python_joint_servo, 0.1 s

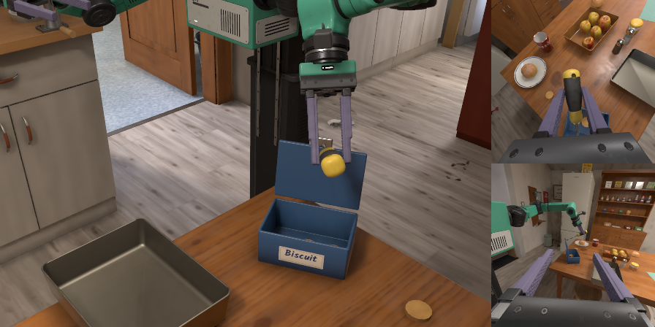R joints 59 28 -24 79 129 -93 125, 480 -27 370, -30 95 -10, 95 30 0, 80. L joints 66 112 -58 99 -105 69 35, 386 572 261, 39 47 -80, 69 -72 -9, 33. Torso joints 722. Camera 933 982 663, -58 -63 -53, -74 68 0
right.servo_j([1.028, 0.494, -0.411, 1.373, 2.260, -1.619, 2.187])
right.gripper.move(0.080)
left.servo_j([1.146, 1.957, -1.019, 1.726, -1.826, 1.204, 0.612])
left.gripper.move(0.033)
torso.move(0.722)

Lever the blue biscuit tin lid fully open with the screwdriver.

right.servo_j([1.026, 0.496, -0.410, 1.376, 2.261, -1.618, 2.188])
left.servo_j([1.146, 1.954, -1.015, 1.720, -1.819, 1.214, 0.606])
left.gripper.move(0.024)
